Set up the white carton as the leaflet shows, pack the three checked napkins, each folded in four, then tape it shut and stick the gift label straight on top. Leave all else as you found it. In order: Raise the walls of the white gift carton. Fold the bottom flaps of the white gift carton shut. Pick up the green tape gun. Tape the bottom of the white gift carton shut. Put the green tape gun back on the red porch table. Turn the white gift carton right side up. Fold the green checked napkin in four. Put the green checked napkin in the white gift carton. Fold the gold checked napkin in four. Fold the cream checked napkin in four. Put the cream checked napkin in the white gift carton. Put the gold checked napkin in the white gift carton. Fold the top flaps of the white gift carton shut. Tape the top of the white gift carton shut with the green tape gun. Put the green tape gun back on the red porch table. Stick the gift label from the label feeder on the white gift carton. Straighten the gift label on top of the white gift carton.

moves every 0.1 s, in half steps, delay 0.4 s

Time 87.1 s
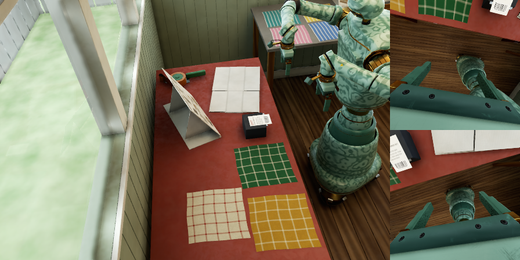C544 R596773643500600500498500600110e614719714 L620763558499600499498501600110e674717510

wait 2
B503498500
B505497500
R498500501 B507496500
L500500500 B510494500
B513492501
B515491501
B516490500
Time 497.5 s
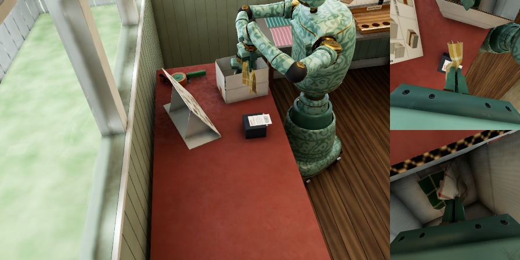C544 R534810679478598502403479489002e553740748 L547755620500600499598500522003e589723566

R520518504501500498500
R518520503501500496500
R518520503
R519518505501500498500
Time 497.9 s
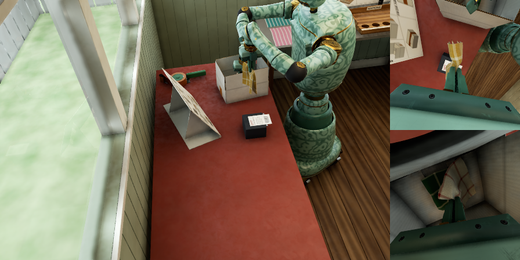C544 R539814680479598503403480489002e553742749 L547755620500600499598500522003e589723566

R521518506501500496500
R523520507
R524520505501502496500
R524520505499502496500
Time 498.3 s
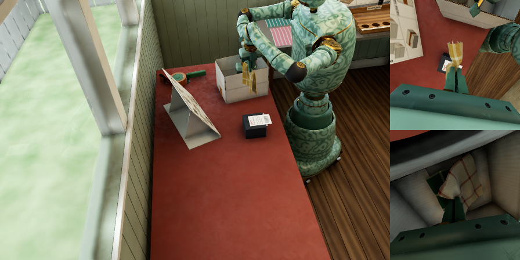C544 R543819680481598503402482489002e554745749 L547755620500600499598500522003e589723566

R523520507500500494500
R521518506
R513512504501500498500
hold
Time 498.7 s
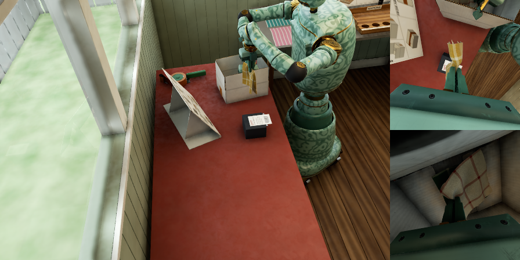C544 R548823682484599504402485490002e554747749 L547755620500600499598500522003e589723566

hold
hold
hold
R492484498
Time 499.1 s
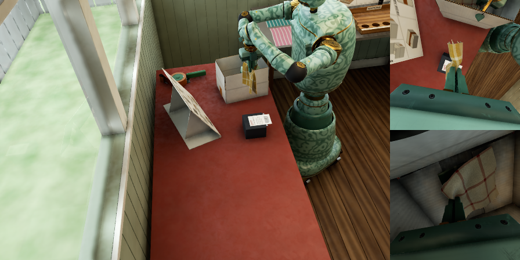C544 R551827683487599504401487489002e554750750 L547755620500600499598500522003e589723566

R483472495502498501500
R479468494502496499500
R479468494500496500500
R479466494500496500500
R478466496
R483468495501498498500
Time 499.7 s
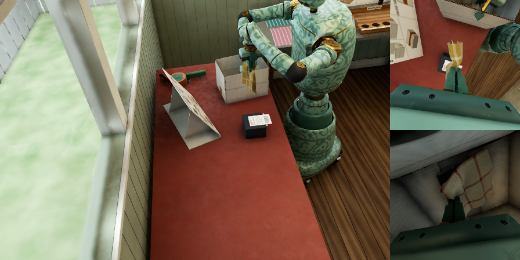C544 R549824682487599504401487489002e554748749 L547755620500600499598500522003e589723566

R487470496501498498500
R487468496501498498500
R487468496501498496500
R488470497501498496500
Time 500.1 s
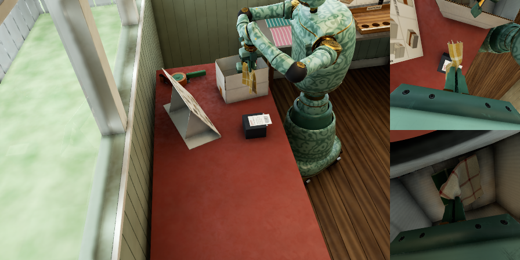C544 R544817681487599504402488486002e554743749 L547755620500600499598500522003e589723566

R488470497501498498500
R487468496501498498500
R488468497501498496500
R494466500502496494500
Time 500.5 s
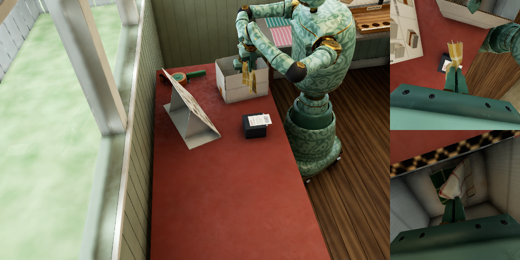C544 R541810680489599505402490484002e553739748 L547755620500600499598500522003e589723566

R504464501502496494500
R508464502502496494500
R508464500502496494500
R506464502502496494500
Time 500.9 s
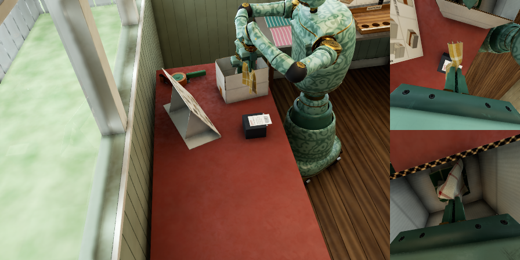C544 R538803679492599505402493482002e553735747 L547755620500600499598500522003e589723566

R508466502502496494500
R519476505502498494500
R531486507502500494500
R537490508502500494500
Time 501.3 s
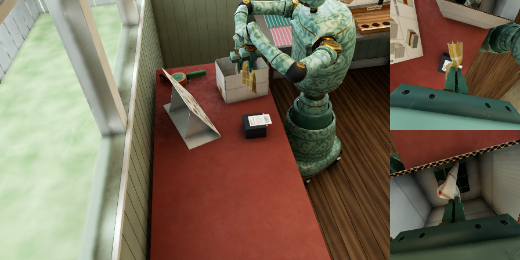C544 R539795679496600506402497479002e554730747 L547755620500600499598500522003e589723566

R537490508502500492500
R537492508502500492500
R537492508502500494500
R537492508502500494500
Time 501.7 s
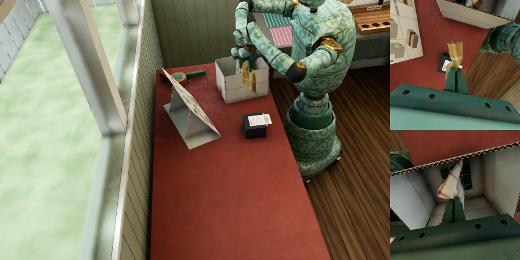C544 R542790680500600507403501477002e554726748 L547755620500600499598500522003e589723566

R535492508502500494500
R535498508502500494500
R535504508502500494500
R533504507502500494500
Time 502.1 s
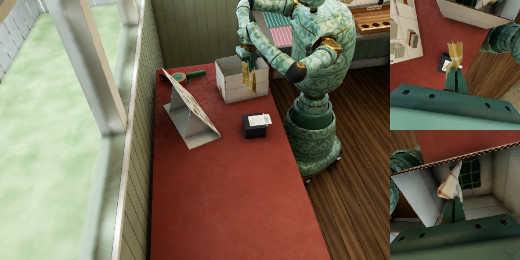C544 R551788682504600508403506477002e555724749 L547755620500600499598500522003e589723566

R533504507502500494500
R533506507
R531506507501500496500
R520502504
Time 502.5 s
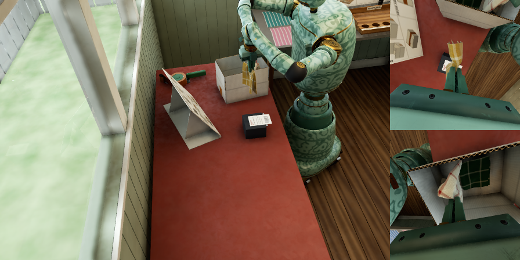C544 R558788684508599509403510477002e555722751 L547755620500600499598500522003e589723566

hold
R502498501
hold
hold
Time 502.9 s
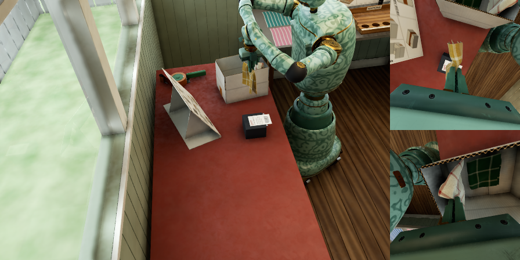C544 R565789686511599510404513477002e556722751 L547755620500600499598500522003e589723566

hold
hold
hold
hold
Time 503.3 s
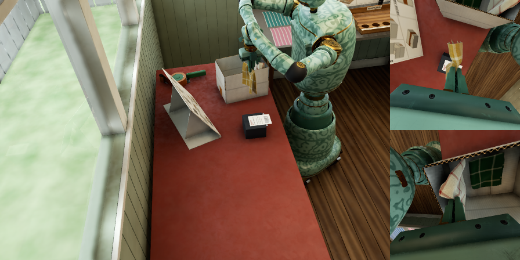C544 R566789686512599511404514477002e556722751 L547755620500600499598500522003e589723566

hold
hold
hold
hold
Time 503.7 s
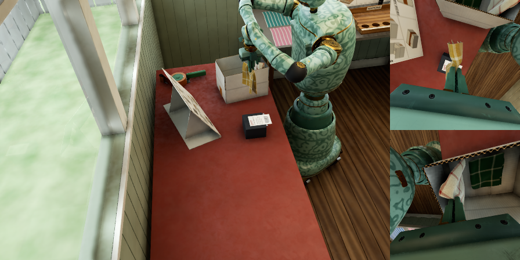C544 R566789686512599510404514477002e556722751 L547755620500600499598500522003e589723566

hold
hold
hold
hold
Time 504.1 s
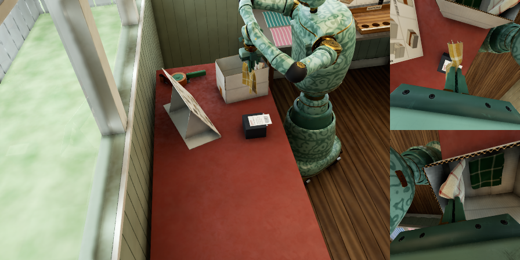C544 R566789686512599510404514477002e556722751 L547755620500600499598500522003e589723566

hold
hold
R502510501499500496500
R504520501
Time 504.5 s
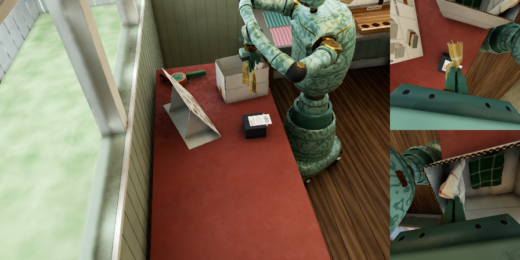C544 R566789686512599510404514477002e556722751 L547755620500600499598500522003e589723566

R503522503499500496500
R504522501499500496500
R500522500501500496500
R494520500501500496500
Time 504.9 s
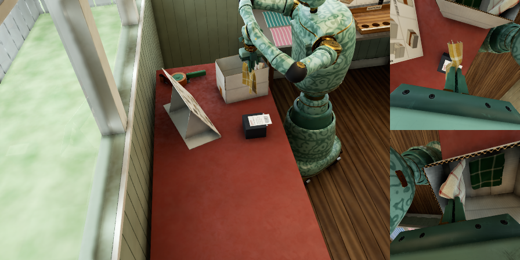C544 R566790686513599510404515477002e555723752 L547755620500600499598500522003e589723566

R490518499501500496500
R490516499501500496500
R485512496501500496500
R479510494
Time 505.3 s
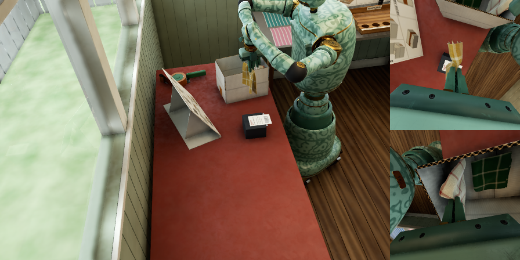C544 R567795686516598510404518477002e555727752 L547755620500600499598500522003e589723566

R475508493
R474506495500500500500
R474506495
R474510495500500500500
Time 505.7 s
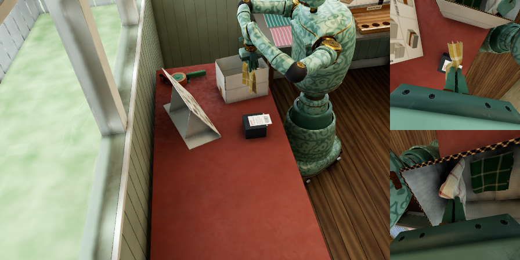C544 R564799685519597511405521477002e554731751 L547755620500600499598500522003e589723566

R479514494
R483516495
R484518498
R484518498
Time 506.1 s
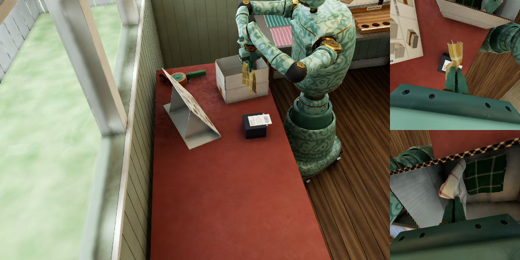C544 R558801684520597512405522477002e554733749 L547755620500600499598500522003e589723566

R482518497499500502500
R482518497
R485518496499500502500
R485518496
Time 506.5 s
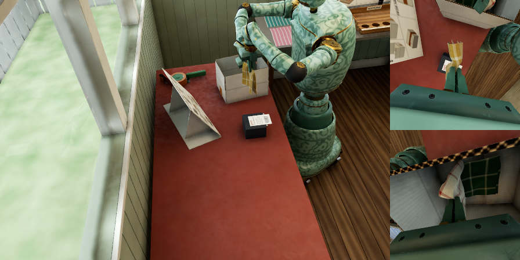C544 R553805683520597512405523477002e553736747 L547755620500600499598500522003e589723566

R482518497499500502500
R482518497499500504500e497522497
R485518496e497520497
R484518498
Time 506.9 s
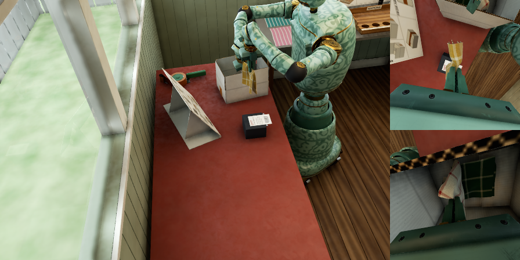C544 R549809682520597511405522477002e553739745 L547755620500600499598500522003e589723566

R482518497499500502500
R483520495499500504500
R483518495
R482518497499500504500
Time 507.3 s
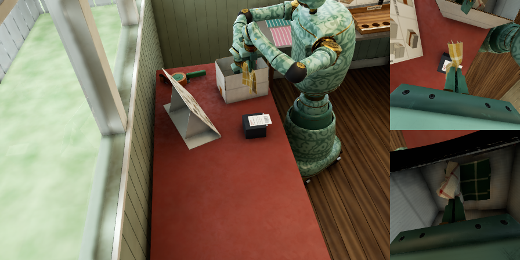C544 R545814681518598511405520477002e553744744 L547755620500600499598500522003e589724566

R482520497
R481520495499500504500
R479520494
R480520496499500504500
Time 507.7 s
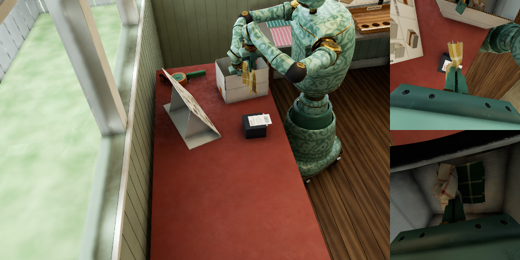C544 R541818680517598511405519477002e553747742 L547755620500600499598500522003e589724566

R480520496
R483518495499500504500
R488510497
R496502499
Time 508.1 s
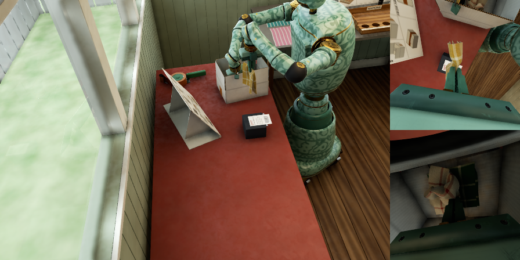C544 R537823679515598510404517477002e553750740 L547755620500600499598500522003e589724566

hold
hold
hold
hold
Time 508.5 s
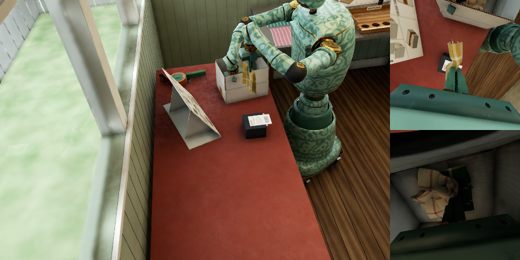C544 R533826678512599510404514477002e554753738 L547755620500600499598500522003e589724566

hold
hold
R510488503
R517478505499500502500
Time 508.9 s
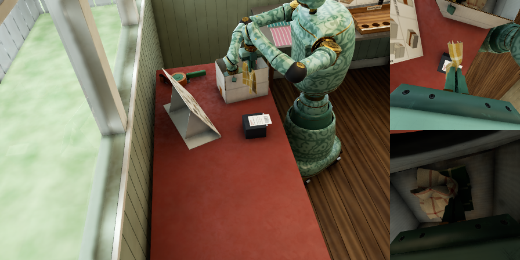C544 R533826678512599510404514477002e554753738 L547755620500600499598500522003e589724566

R519474505
R520474504499500502500
R520474504
R520476504
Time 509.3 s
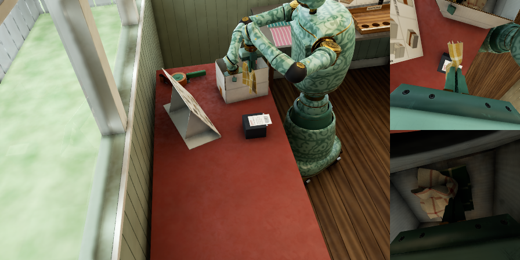C544 R534825678512599510404514477002e554753738 L547755620500600499598500522003e589724566

R519476505501502502500
R519474505
R518468503499500502500
R518460503499500504500
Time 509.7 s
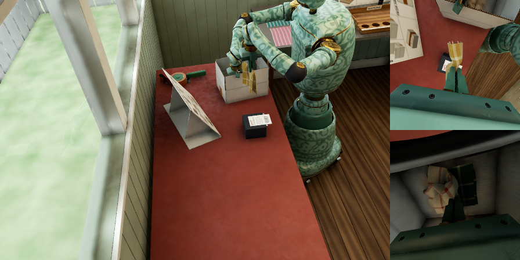C544 R538820679510599509404512476002e553748742 L547755620500600499598500522003e589724566

R517460505498500506500
R517460505498500506500
R518458503499500504500
R516460502501500504500
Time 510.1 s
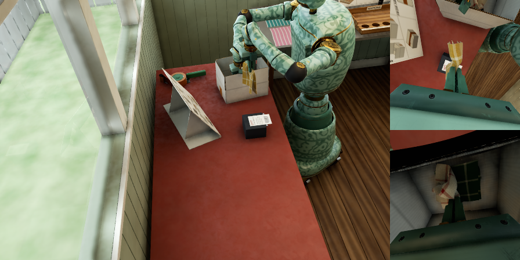C544 R541814680508599509403510477002e553743745 L547755620500600499598500522003e589724566

R506462502500500508500
R496464499497500510500
R492464498497500510500
R492464498497500512500
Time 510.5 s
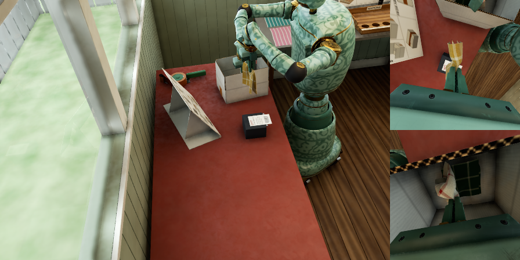C544 R545805681503600508403505477002e553736748 L547755620500600499598500522003e589724566

R494464498497500512500
R490468499499498512500
R474474495499494518500
R459482490497490524500
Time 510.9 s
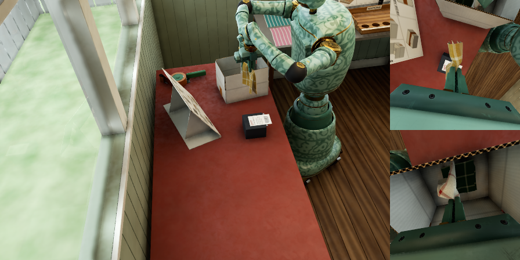C544 R545797681496600506403498477002e554730749 L547755620500600499598500522003e589724566

R453486489496488528500
R453486491496490528500
R453484491497490526500
R453486489497488526500
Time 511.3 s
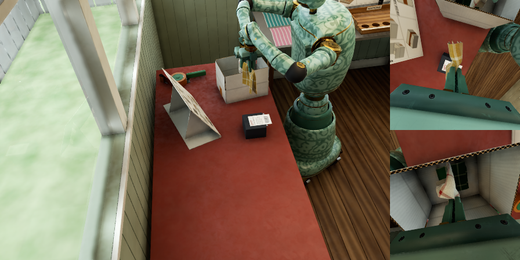C544 R541790680485599504404487475002e555726750 L547755620500600499598500522003e589724566

R461494491500488523500
R469500493501490519500
R473504494501490517500
R473504494503490518500
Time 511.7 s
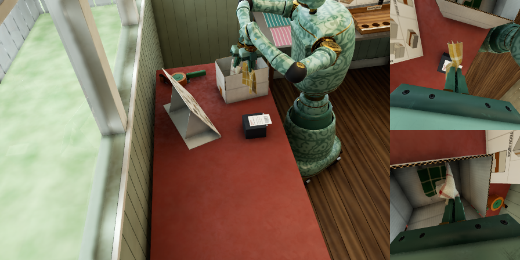C544 R531787678466594500411468468002e554726750 L547755620500600499598500522003e589724566

R473504494503490518500
R473502492501490517500
R473502494501490517500
R474502495502492515500
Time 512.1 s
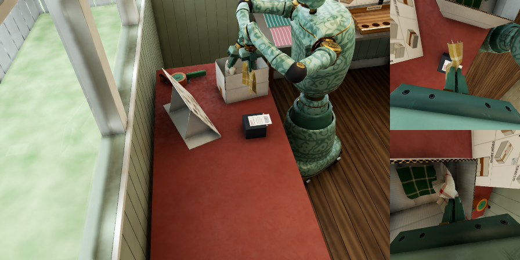C544 R523787676452588497420455461002e554729750 L547755620500600499598500522003e589724566

R485502496502494509500
R496500499
R502498501499500502500
hold
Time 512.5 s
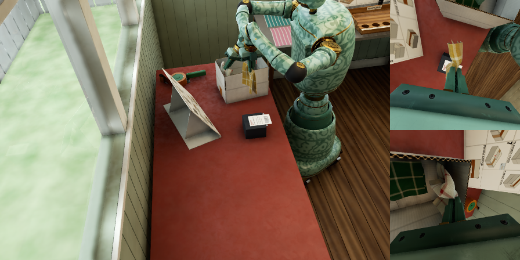C544 R516788675442581494430446454002e554732750 L547755620500600499598500522003e589724566

hold
hold
hold
hold
